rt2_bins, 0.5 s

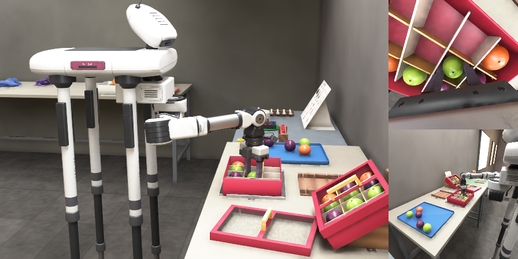R 584 -184 897, 0 0 -100, 69 -72 0, 47. Base. Camera 595 -1858 1481, -13 96 -24, 99 14 -1

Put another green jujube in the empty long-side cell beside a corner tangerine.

0 128 128 138 128 128 128 111 128 128 128
